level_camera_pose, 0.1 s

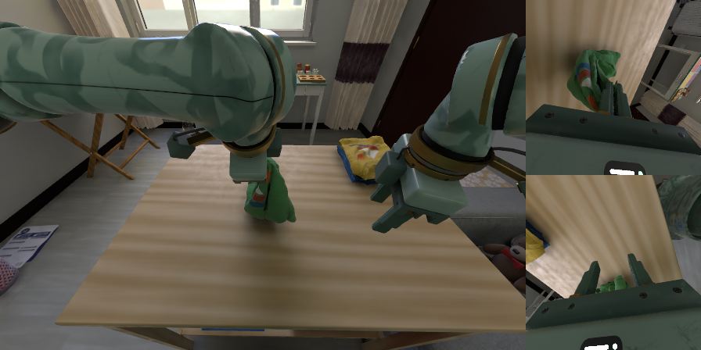R 203 246 187, 0 99 15, -33 14 -93, 51. L -19 212 276, 0 82 57, -1 -57 82, 4. Base. Head 0 41. Camera 421, 0 66 75, 100 0 0
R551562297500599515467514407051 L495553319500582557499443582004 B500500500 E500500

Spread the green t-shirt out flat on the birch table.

L495561312500587549499451587000
